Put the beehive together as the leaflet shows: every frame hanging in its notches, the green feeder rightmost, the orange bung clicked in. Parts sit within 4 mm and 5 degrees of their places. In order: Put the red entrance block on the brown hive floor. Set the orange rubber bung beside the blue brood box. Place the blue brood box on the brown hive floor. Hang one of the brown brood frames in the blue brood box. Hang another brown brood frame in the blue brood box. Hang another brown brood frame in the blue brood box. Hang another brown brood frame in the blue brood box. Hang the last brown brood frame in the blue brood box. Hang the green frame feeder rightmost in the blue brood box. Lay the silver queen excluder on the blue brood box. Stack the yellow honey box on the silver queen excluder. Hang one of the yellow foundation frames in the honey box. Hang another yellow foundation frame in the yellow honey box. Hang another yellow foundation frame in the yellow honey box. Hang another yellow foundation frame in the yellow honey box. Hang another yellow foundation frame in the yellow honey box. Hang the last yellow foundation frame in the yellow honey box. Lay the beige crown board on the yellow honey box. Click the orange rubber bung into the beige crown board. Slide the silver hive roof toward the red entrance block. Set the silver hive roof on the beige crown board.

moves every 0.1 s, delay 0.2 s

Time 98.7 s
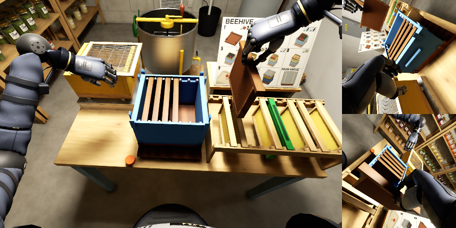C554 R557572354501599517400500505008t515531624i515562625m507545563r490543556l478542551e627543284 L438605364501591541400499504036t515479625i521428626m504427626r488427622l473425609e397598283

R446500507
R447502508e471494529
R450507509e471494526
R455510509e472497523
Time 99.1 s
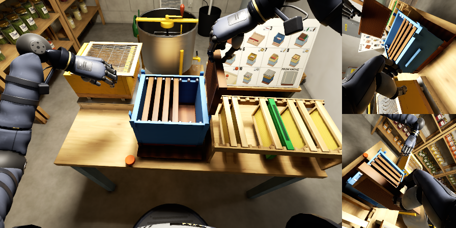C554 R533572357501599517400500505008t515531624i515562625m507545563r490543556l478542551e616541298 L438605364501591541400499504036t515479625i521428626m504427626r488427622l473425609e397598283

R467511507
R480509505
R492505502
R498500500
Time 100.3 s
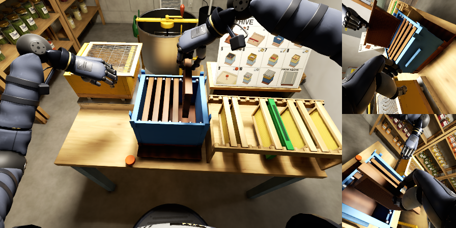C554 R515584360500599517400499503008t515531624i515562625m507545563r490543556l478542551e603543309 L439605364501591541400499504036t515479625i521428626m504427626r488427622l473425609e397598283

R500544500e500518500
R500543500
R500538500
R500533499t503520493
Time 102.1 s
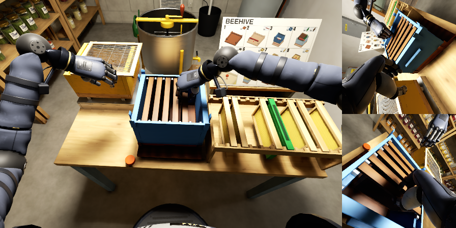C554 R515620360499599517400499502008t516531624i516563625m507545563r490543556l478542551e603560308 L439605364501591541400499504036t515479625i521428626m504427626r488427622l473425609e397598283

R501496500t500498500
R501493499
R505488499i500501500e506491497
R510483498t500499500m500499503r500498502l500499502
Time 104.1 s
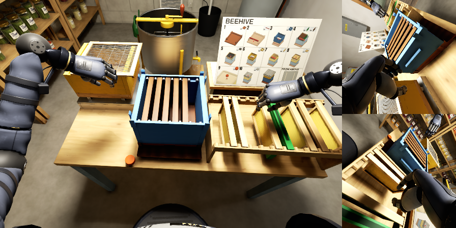C554 R591619344500598518400499505014t515526624i516567625m507543574r490540566l478539559e636555265 L438605364501591541400499504036t515479625i521428626m504427626r488427622l473425609e397598283

R531510494
R520506496
R510502498
hold
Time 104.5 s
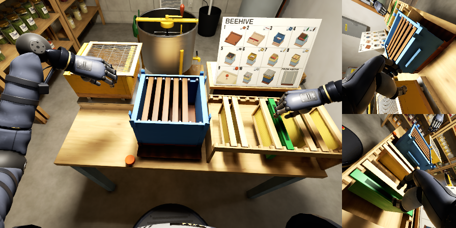C554 R608624341501598517400499506014t515526624i516567625m507543574r490540566l478539559e637555260 L438605364501591541400499504036t515479625i521428626m504427626r488427622l473425609e396598283

hold
R499504500
R499508499
R499511499500501500500
R499513500t500504500i500496500e500498503
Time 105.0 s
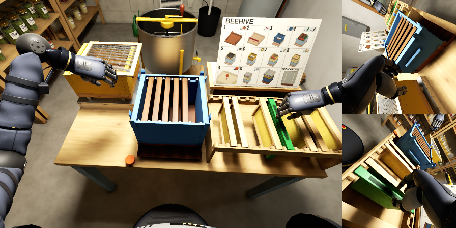C554 R609625340501599517400500506014t515526624i516567625m507543574r490540566l478539559e637555259 L439605364501591541400499504036t515479625i521428626m504427626r488427622l473425609e397598283

R499511500i500495500e499498503
R499507501t500504500i500495500
R500506499t500501500i500495500
Rt501504499i501495499
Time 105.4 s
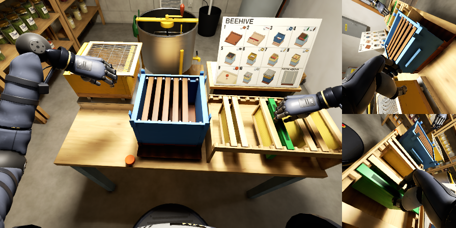C554 R609630340501598517400500507010t515529624i516564626m507543574r490540566l478539559e637555261 L438605364501591541400499504036t515479625i521428626m504427626r488427622l473425609e397598283

R500501500t502512497i502489496m500500497r500500498l501500498
Rt502519494i503482493r500500497
R500498500t502520494i503482493m500500497l501501497
R500493499t502520493i503482493m500500497r500500497
R500483500501500500500m500500497r500500497l500500498
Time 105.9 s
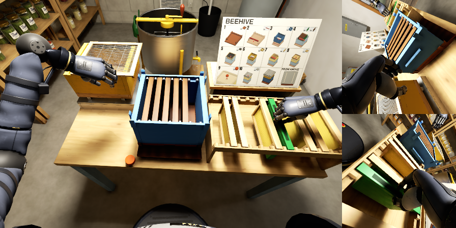C554 R609632340501599517400500507008t515530624i516561625m507543572r490540564l479539558e637555261 L439605364501591541400499504036t515479625i521428626m504427626r488427622l473425609e397598283

R500472500m500500497l500500498
R499461500t502519494i502481493m500500497r500500497l500500498
R500453499
R499448499m500500497r500501497l500501498
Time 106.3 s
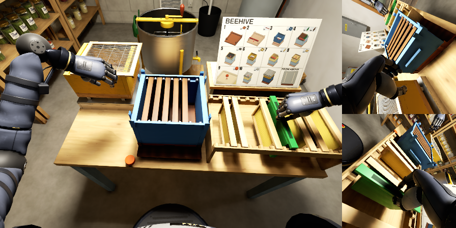C554 R609625340501598518400500507007t515531624i517562625m507543569r490540561l479540555e637554259 L438605364501591541400499504036t515479625i521428626m504427626r488427622l473425609e396598283

R500446500
R499445500m500500497r500501498l500501498
R497446501
R490450504
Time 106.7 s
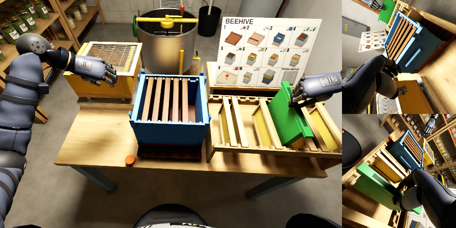C554 R609603340501598518400500507007t515530624i515562625m507544566r490541558l479541553e638551255 L438605364501591541400499504036t515479625i521428626m504427626r488427622l473425609e397598283

R481455507m500501499r499501499l500501499
R470463511
R461470514e492494525
R454480513e492493525
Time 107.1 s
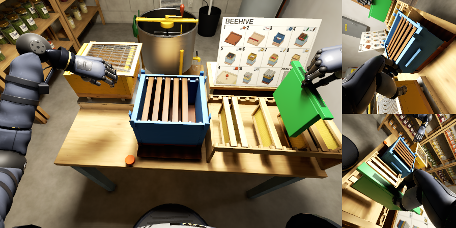C554 R604581341501598518400500507007t515530624i515562625m507544564r490541557l478541552e637549259 L438605364501591541400499504036t515479625i521428626m504427626r488427622l473425609e396598284

R450488512e491495526
R447495510e490498526
R446498510500499500500e488496527
R447500510
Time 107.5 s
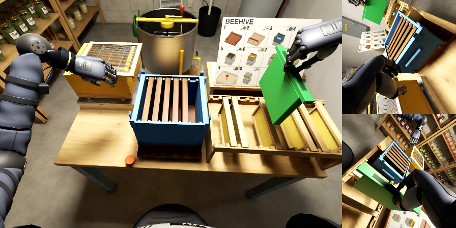C554 R586572347502598517400500507008t515530624i515562625m507544563r490542556l478542551e634547270 L438605364501591541400499504036t515479625i521428626m504427626r488427622l473425609e397598283

R446499510
R446500509
R446500509501499501500
R447499509e477495530
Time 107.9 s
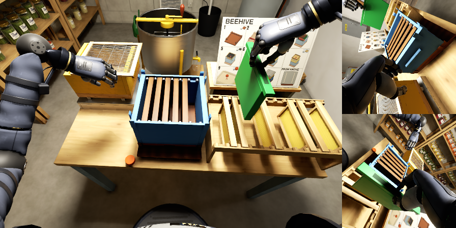C554 R562572352502599517400501506008t515530624i515562625m507544563r490542556l478542551e628545283 L438605364501591541400499504036t515479625i521428626m504427626r488427622l473425609e397598283

R447500509e474493530
R451505510
R457509511
R471512510
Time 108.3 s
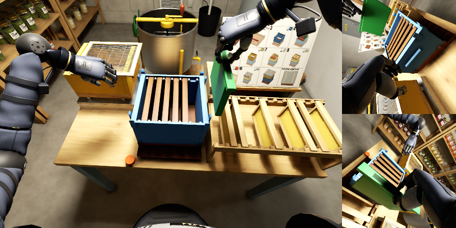C554 R538572356501598517400500505008t515530624i515562625m507544563r490542556l478542551e617543297 L438605364501591541400499504036t515479625i521428626m504427626r488427622l473425609e397598283

R483511507
R493506503
hold
hold
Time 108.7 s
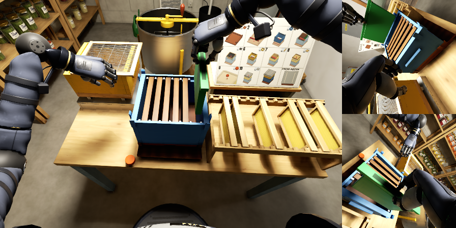C554 R525577360501598517400500505008t515530624i515562625m507544563r490542556l478542551e609544305 L439604364501591541400499504036t515479625i521428626m504427626r488427622l473425609e397598283

hold
R500503499500499500500
R500508499
R501516499500499500500
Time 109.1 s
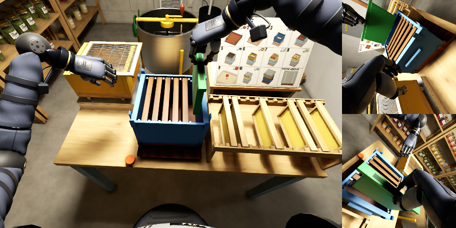C554 R524577360501598518400500505008t515530624i515562625m507544563r490542556l478542551e608544305 L438604364501591541400499504036t515479625i521428626m504427626r488427622l473425609e397598284

R501524499
R501533499500499501500e504512497
R500539499
R500542499
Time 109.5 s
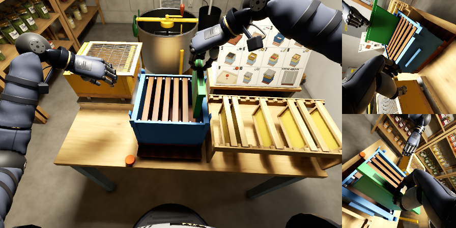C554 R524584360501598518400500504008t515530624i515562625m507544563r490542556l478542551e609548305 L439604364501591541400499504036t515479625i521428626m504427626r488427622l473425609e397598284

R500543499
R500537500
R500530500
R500521500
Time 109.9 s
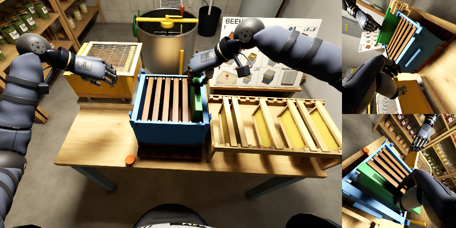C554 R524603360500598517400499503008t515530624i515562625m507544563r490542556l478542551e610556304 L438605364501591541400499504036t515479625i521428626m504427626r488427622l473425609e397598283

R500514499e499504500
R500507499e499499501
hold
hold
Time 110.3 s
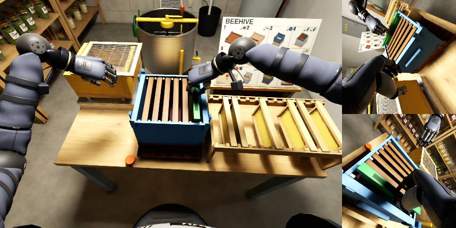C554 R524613360500598518400499503008t515530624i515562625m507544563r490542556l478542551e609561303 L439605364501591541400499504036t515479625i521428626m504427626r488427622l473425609e397598283

hold
hold
R500500499499500499500
R500502499498500499500t501519494r500501499
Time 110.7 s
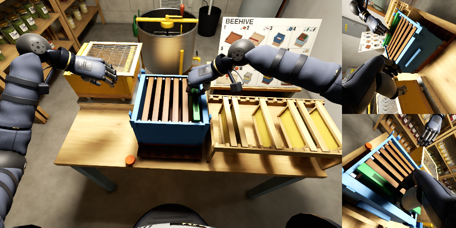C554 R524614360500598518400499503008t515530624i515562625m507544563r490542556l478542551e609560303 L439605364501591541400499504036t515479625i521428626m504427626r488427622l473425609e397598283

R499506499498500499500
R500509500
R500508500
R500506500
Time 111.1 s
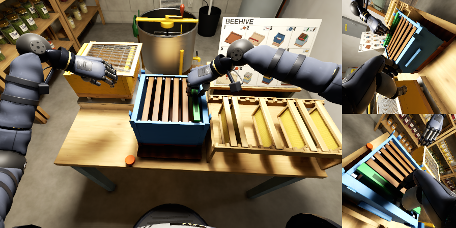C554 R524615359501599515400501503008t515530624i515562625m507544563r490543556l478542551e608560304 L439605364501591541400499504036t515479625i521428626m504427626r488427622l473425609e397598283

R500503500
hold
R500500499
hold
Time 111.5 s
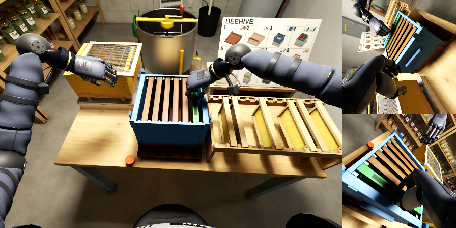C554 R524618360501599515400501503008t515530624i515562625m507544563r490543556l478542551e608562304 L438605364501591541400499504036t515479625i521428626m504427626r488427622l473425609e397598283

hold
hold
R500500500499500500500t501510497i502490497
Rt501500500i500499500
Rt500498500i500501500
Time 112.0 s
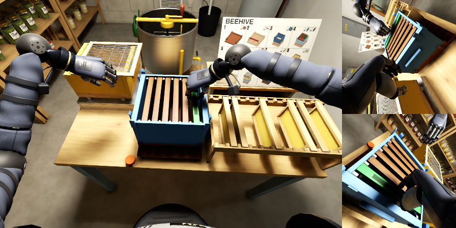C554 R524618359501599515400501503008t514530624i515562625m507544563r490543556l478542551e608562304 L439605364501591541400499504036t515479625i521428626m504427626r488427622l473425609e397598283

R501499500t500497500i500502500
R501496500t500496500i500502499
R501493500501500500500
R501489499t500496500
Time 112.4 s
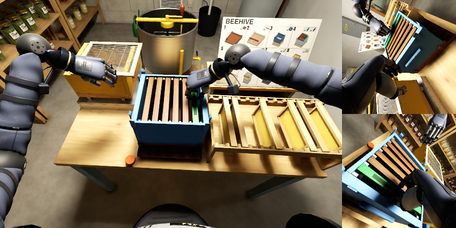C554 R524618360501599514400501503010t514530624i515564626m507544563r490543556l478542551e608562304 L439605364501591541400499504036t515479625i521428626m504427626r488427622l473425609e397598283

R500485500
R500485500t500499500i500501500m500499503r500499502l500499502
R500489500m500500506r500499503l500499503
R500494500m499500506r500498507l501498506
